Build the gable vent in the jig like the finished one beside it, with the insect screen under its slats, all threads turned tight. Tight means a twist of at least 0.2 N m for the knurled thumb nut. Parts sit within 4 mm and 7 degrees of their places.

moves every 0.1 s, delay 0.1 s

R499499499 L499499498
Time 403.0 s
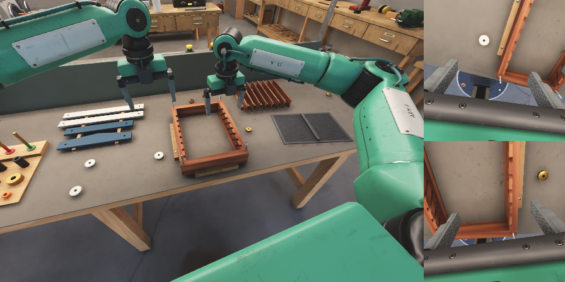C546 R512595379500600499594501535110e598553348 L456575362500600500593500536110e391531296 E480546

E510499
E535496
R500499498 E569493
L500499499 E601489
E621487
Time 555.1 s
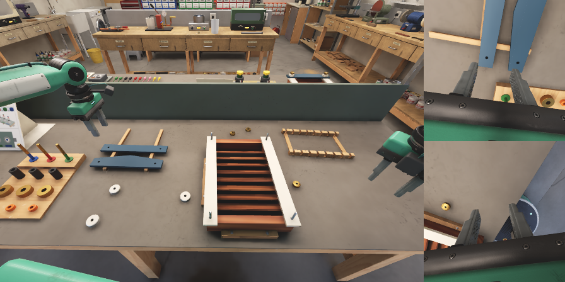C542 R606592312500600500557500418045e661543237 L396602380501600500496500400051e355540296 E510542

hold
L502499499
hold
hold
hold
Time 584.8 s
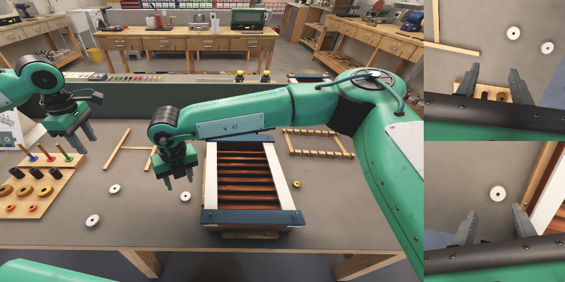C542 R477611326500600500591500542053e568538321 L406591347500600500500500400046e346549277 E510542

R504521501
R506543502
R506550502
R504542501
R502528499
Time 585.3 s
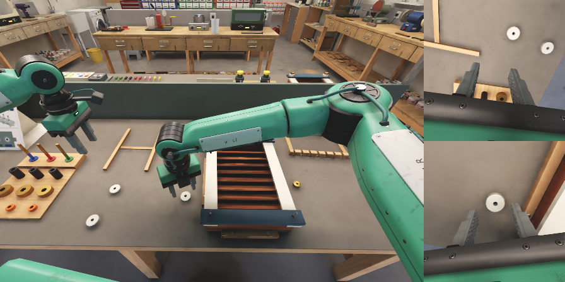C542 R478625327500600500591500542053e568546322 L406591347500600500501500400046e346549277 E510542

R501514499
R500504499500500501500
hold
R501500499
hold
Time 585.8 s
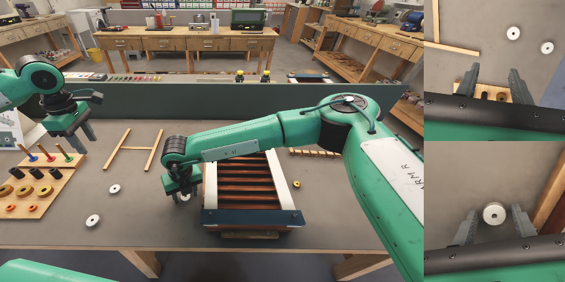C542 R479633327500600500591501542053e568551323 L406591347501600500501500400046e346549277 E510542

R501500499500500500460
R501500499500500500460
R501499499500500499460
hold
R501500499 L502502497500502500505
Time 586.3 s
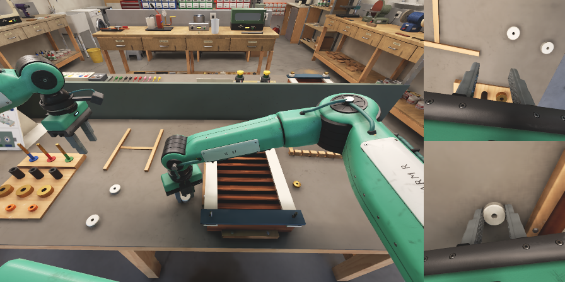C542 R479633327500600499591501542033e568551323 L406591347501600500501500400046e346549277 E510542

L511518484500510500500
L521536470500518500504
L526546463500523500500
R501497499 L524544464500522500500
R501482499 L516527477500514500500
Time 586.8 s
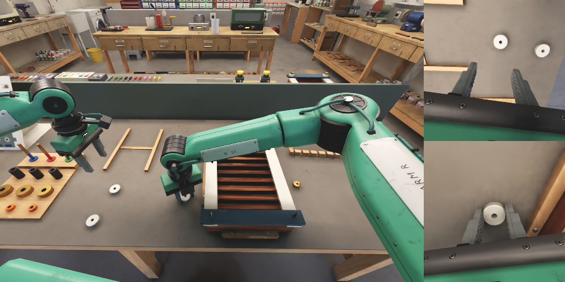C542 R479633327500600499591500542033e567551323 L413604338500600500479500402053e345552275 E510542

R503464499 L507509490
R512455497501503501500
R525457493500507500500
R543467490500512500500e541476491
R557478487500516500500e552481487
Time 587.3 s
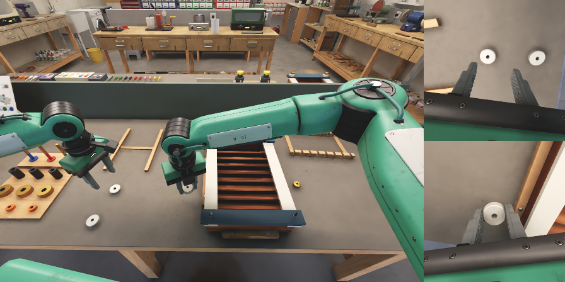C542 R484617326500600500592500538033e574542321 L417611332500600500467500406053e345554274 E510542

R563485486500517500500e560487483
R565487485499518500500e560490478
R566487485499518500500e562489472
R566487485499518500500e563490466
R565486485500518500500e559493462
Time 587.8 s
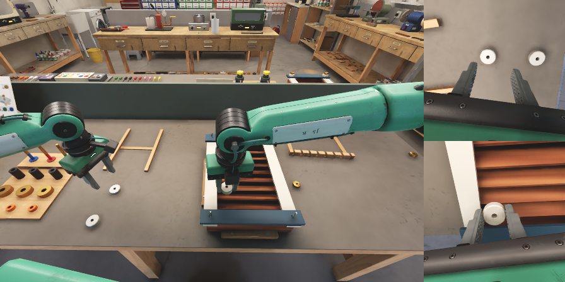C542 R515609320499600500600501509033e605534311 L417611332500600500467500406053e344554274 E510542

R565486485500519499500e558495457
R566487485499519499500e556498452
R564488485499518500500e554501447
R554495485500515500500e543505453
R539502485500511499500e530507465
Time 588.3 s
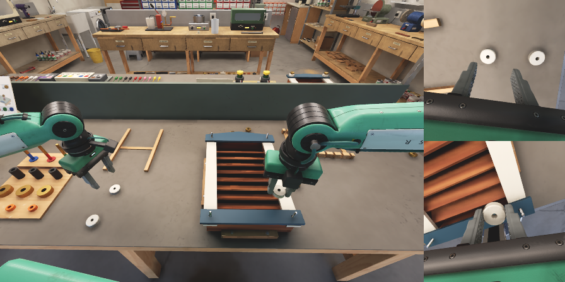C542 R548602312499600500597501476033e636531287 L417611332500600500467500406053e344554274 E510542

R520506488499506499500e515506482
R506505492
hold
R499501498
hold
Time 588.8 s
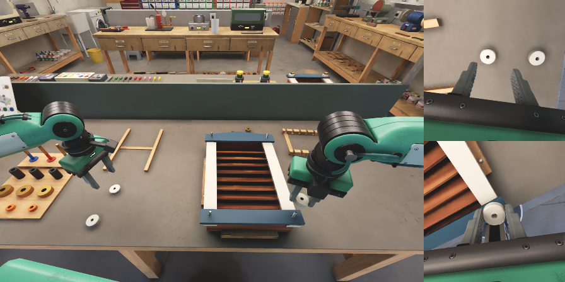C542 R558603308500600499594500466033e644534277 L416611332500600500467500406053e344554274 E510542

hold
R501499499 L499520505
L497541511
L497549509
L498541505e505499511
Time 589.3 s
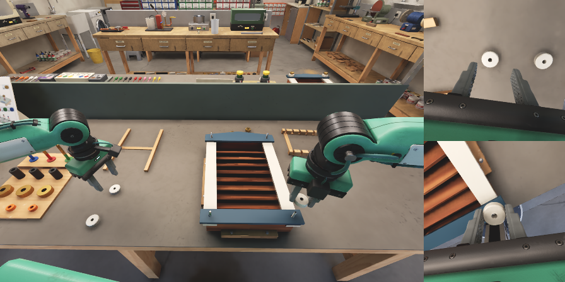C542 R557604308500600499594500466033e644534278 L416620335500600500467500406053e345554276 E510542

L500526501e503500509
L501513499
hold
L500500499
hold
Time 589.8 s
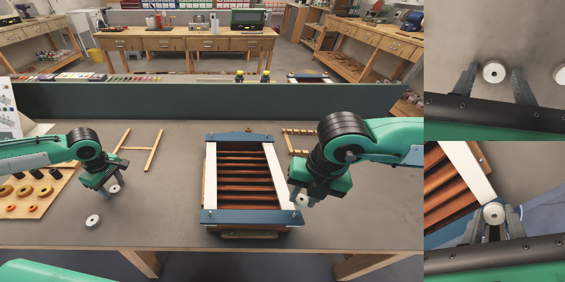C542 R557604308500600499594500466033e644534277 L415633336500600500467500406053e346555279 E510542

hold
L501499499500500500460
L501499499500500500460
L501499499500500500460
L500499499501500500490
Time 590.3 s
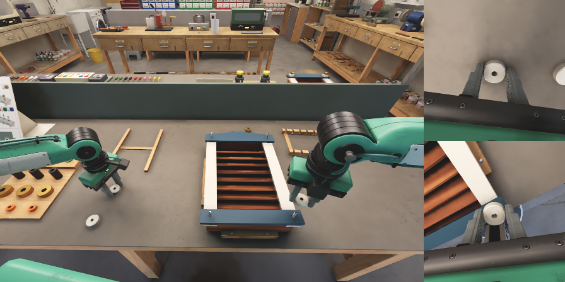C542 R557604308500600499594500466033e644534277 L415633336500600500467500406034e346555279 E510542

L500499499501500500490
L500499499500500500490
L501499499
hold
L501496499
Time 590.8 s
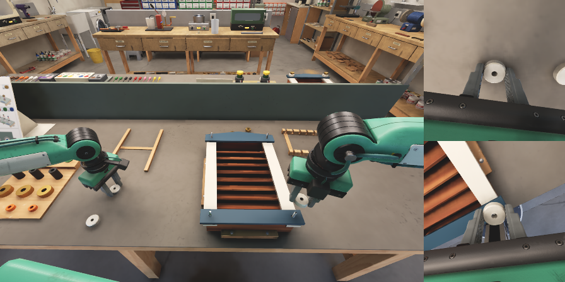C542 R557604308500600499594500466033e644534277 L415633336500600500467500406034e346555279 E510542

L500481499
L502464499500501500500
L511456504500503500500
L524458510500506500500
L540469519500510501500e521475546
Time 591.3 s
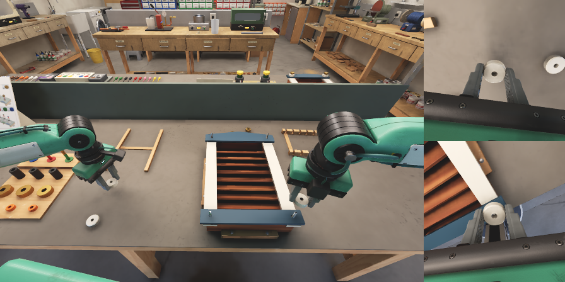C542 R558603308500600499594500466033e644534278 L417621337501600500465500406034e346554278 E510542

L552480525500513501500e532471559
L558486527500515500500e539472561
L560488527501516500500e544477558
L560488527501516500500e549480555
L560488527501515499500e551483549
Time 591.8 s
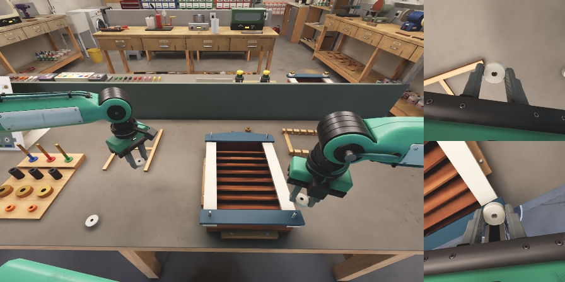C542 R557604307500600499594500466033e643534277 L443610349500600500444500417034e362540306 E510542

L560487528500515499500
L559488528501515500500
L559488528501515500500e557492536
L559488528501515499500e557494531
L559487528501516499500e558496527
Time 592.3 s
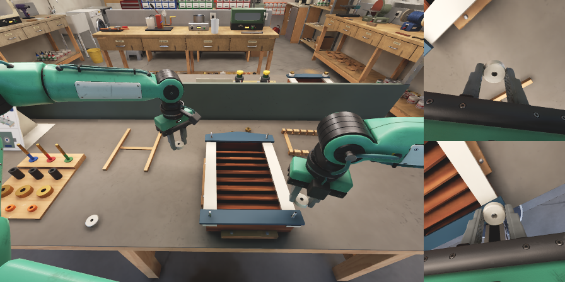C542 R557604307500600499594500466033e643533277 L474604364500600500423499436034e390533328 E510542

L557489527501515500500e559500524
L547496526501513500500e552504519
L533503523501509499500e539507513
L515506516501505499500
L502504509
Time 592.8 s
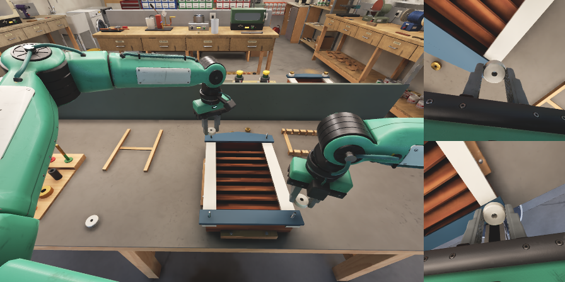C542 R557604307500600499594500466033e643534277 L500602378500600499410500456034e416533339 E510542

L496502504
hold
hold
hold
hold
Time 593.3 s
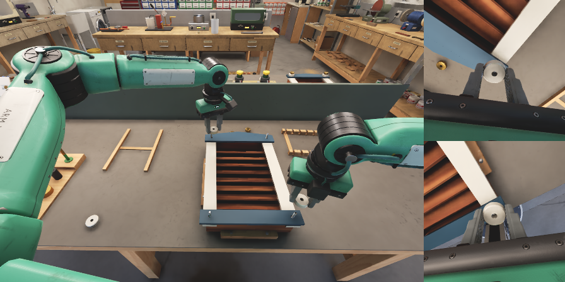C542 R557604307500600499594500466033e643534277 L501603381500600500410500457034e418534340 E510542

hold
L498499499
L497500499
hold
hold
hold
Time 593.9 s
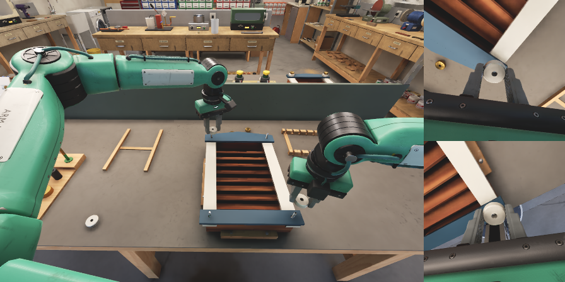C542 R557604307500600499594500466033e643534277 L501603381500600500410500457034e418535340 E510542

R495503492501500500500 L497502505
R491506486 L494504511
R491508487 L494506511
R494508491 L496506507
R497506495 L498505503
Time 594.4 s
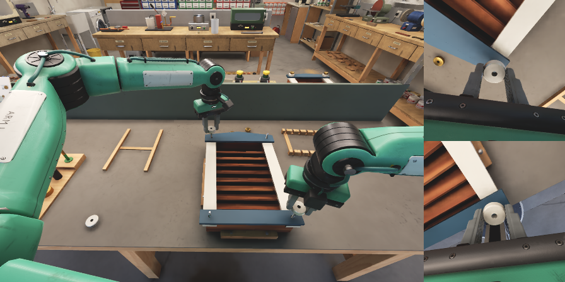C542 R555606303500600500594500466033e642534279 L499606384500600500410500457034e418536340 E510542

R499504497 L499504500
R499504499 L500504499
R499505499 L499505499
R500506499 L499505499
R500506499 L499505499
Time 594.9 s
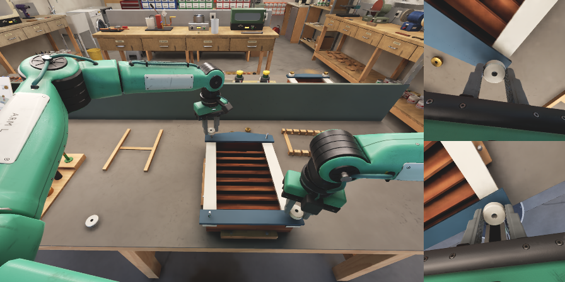C542 R554609302500600500594500466033e642536280 L499609385500600500410500457034e418538340 E510542

L500504498
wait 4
R499499500
hold
R499499500
hold
hold
L500497498
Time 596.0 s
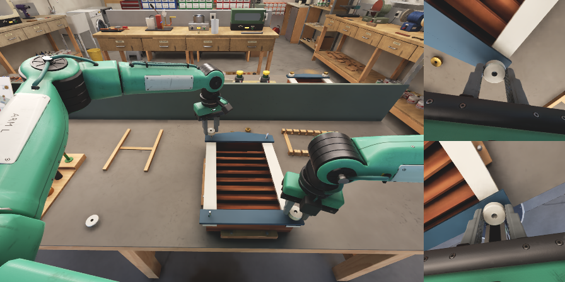C542 R554611303500600500594500466033e642537281 L499609385500600501410501457034e418539341 E510542

L501489495
L505482488e502489498
R499499499 L507482482e503488498
hold
L500499498499500500500
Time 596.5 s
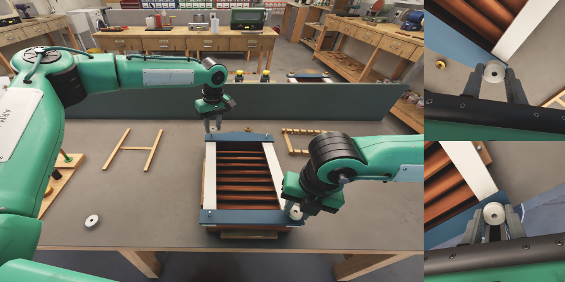C542 R554610303500600500594500466033e642537280 L501603380500600501410500457034e418535340 E510542

hold
hold
L499499499
hold
L498500500
L497503505
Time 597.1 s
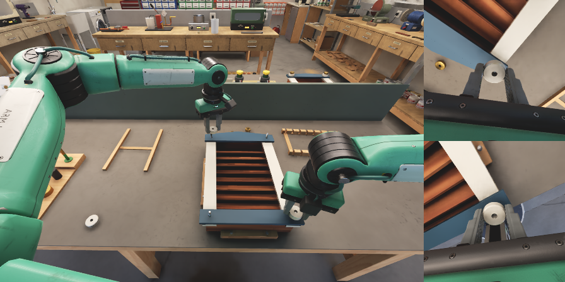C542 R554611303500600500594500466033e642537280 L501603381500600500410500457034e418535340 E510542

L495505510
L495506509
L497506505501500500500
L498505502
L499504500
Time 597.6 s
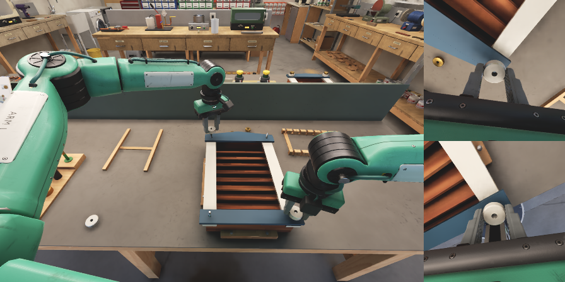C542 R554611303500600500594500466033e642537280 L499607385500600500410500457034e418537340 E510542

L499504499
L499505499
L499506499
L499505499
L499503499
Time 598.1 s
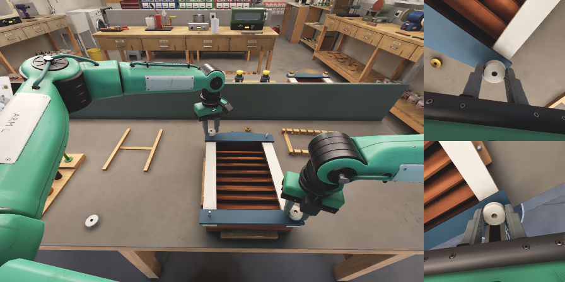C542 R554611303500600500594500466033e642537280 L499609385500600500410500457034e418538341 E510542

hold
hold
hold
R499505499 L500504499
R499510499 L500509499e505503502
R499511499 L499511499
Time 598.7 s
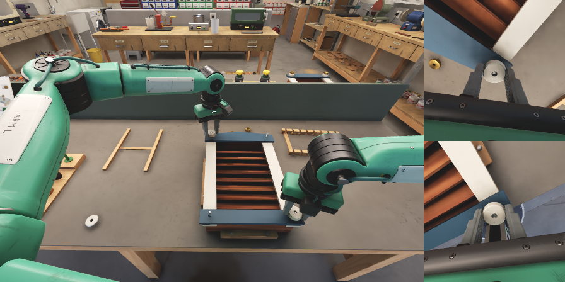C542 R554612303500600500594500466033e642537281 L499611385500600500410500457034e418539341 E510542

R499508500500500500516 L499508499500500500516
L499504499
hold
hold
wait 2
R500497499 L499496499
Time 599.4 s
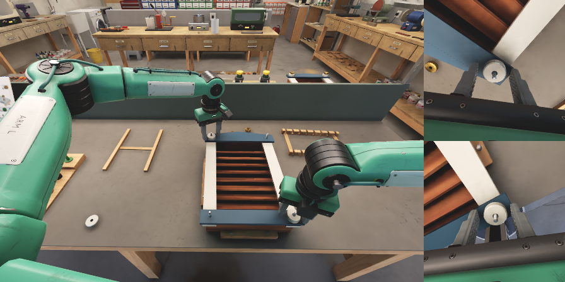C542 R554615303500600500594500466049e642539282 L499614385500600500410500457050e419541341 E510542

R500484498e500489496 L499482499
R501469498 L497467498
R511462498501501500500 L487461491
R524465498500503500497 L473467484e472484489
R541476498500504500500 L457479478e457488484
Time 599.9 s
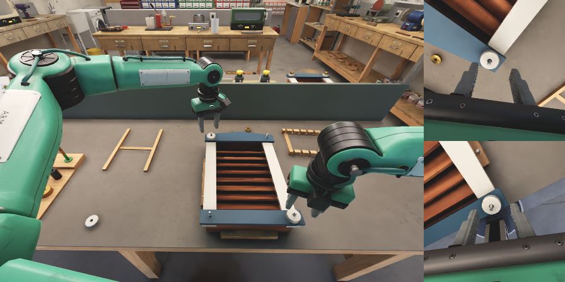C542 R557603302500600501594501465049e643534277 L496602383500600500410500457050e416536339 E510542

R554487498500505499500 L446490473500500500497e447494479
R560494498500505499500 L442497470e444500475
R561495498499506499500 L442497470499500500500e445502471
R562495498499506500500 L441497470e447505468
R562495498500506499500 L441496471e448507464
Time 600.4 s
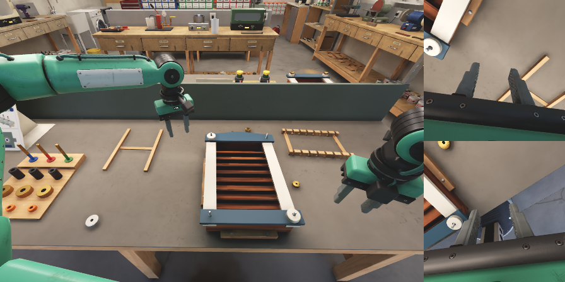C542 R589597302499600500590501456046e660542242 L465597368500600501410501457047e383533324 E510542

R562495498500505499500 L441497470e450510461
R561494498500505499500 L441497470e453512458
R562494498500506499500 L441497471e455514454
R558496498500506499500 L441496471e458517451
R538497498 L441496470e461522448
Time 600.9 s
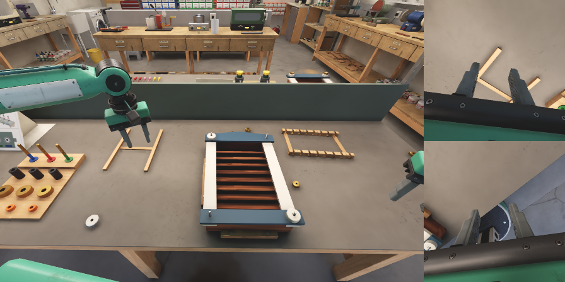C542 R617595302499600500585501448046e662550223 L438596355500600501410501457047e362538306 E510542

L441497470e465523445
L440497471
L445497474
R500500500 L465498482
L487499493
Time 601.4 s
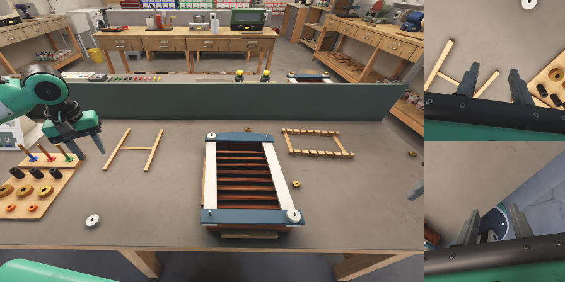C542 R624594302500600500584500446046e663552218 L409594340500600500410500457047e345551277 E510542

L499499500500501500500
hold
L499500499500500500500
L499499498
hold
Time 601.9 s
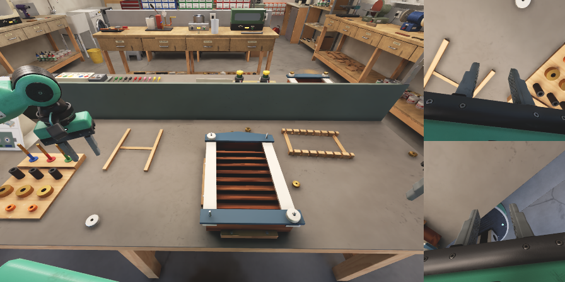C542 R624594302500600500584500446046e663552218 L407594340500600500410500457047e344552274 E510542

E494501
E477504
E461508
E458508
hold
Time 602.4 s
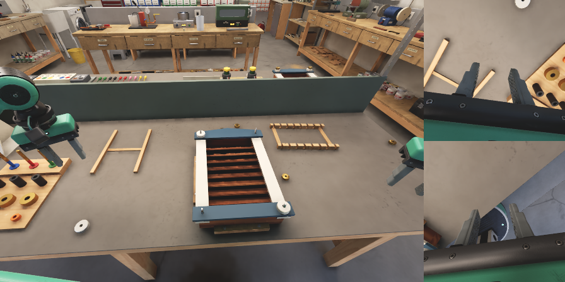C543 R617594314500600500589500455046e663552234 L397594331500600500414500449047e340552259 E504543

hold
hold
hold
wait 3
B500498501
B500489505
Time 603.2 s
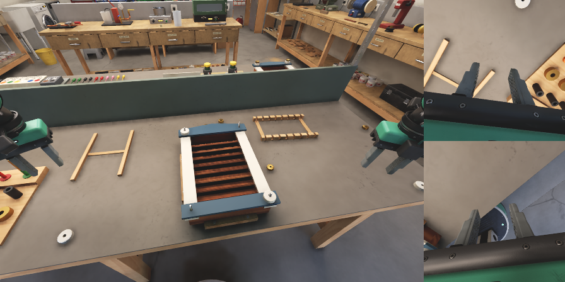C544 R610594322500600500592500461046e662552247 L390593323500600500418500442047e339552247 E500544

B501476511
B502462516
B503450521
B503442524
B504438527
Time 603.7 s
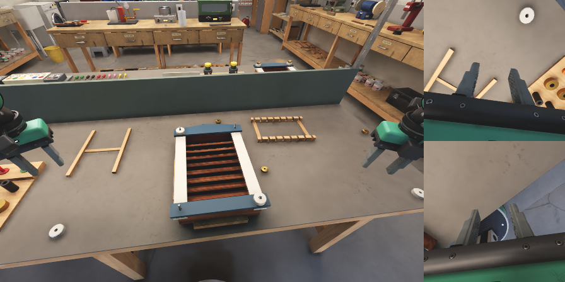C544 R611594322500600500592500461046e663552246 L391593323500600500418500442047e340552247 E500544

B504437527
B503441525
B502448522
B502460517
B502472512
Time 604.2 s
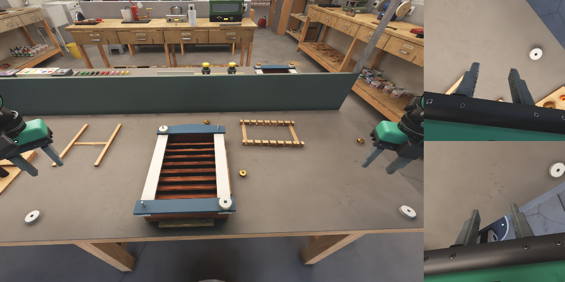C544 R610594322499600500592501462046e661552247 L390593323500600500418500442047e337552247 E500544

B501487506
hold
hold
hold
hold
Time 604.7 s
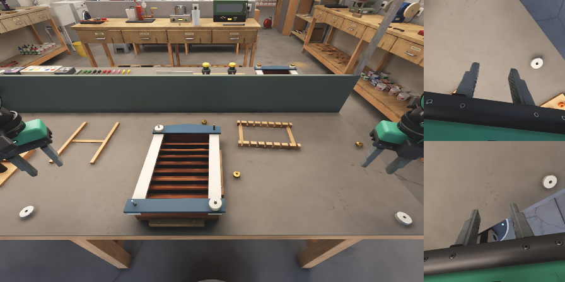C544 R610594322500600500592500462046e662552247 L390594323500600500418500442047e339552246 E500544

hold
hold
hold
hold
R522510488500513500503 L480511489500497500503
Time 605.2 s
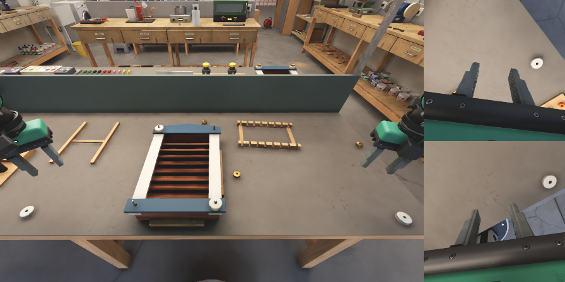C544 R610594322500600500592500461046e662552247 L390593323500600500418500442047e338552247 E500544

R544521477500526500507 L460522480500494500507
R555526470500532500500 L450526474500492500500
R555526470500532500500 L449526474501492500500
R554527473500532500500e495523453 L450528476500492500500e505523458
R551525475500530500500e493521459 L453526479500492500500e506520463
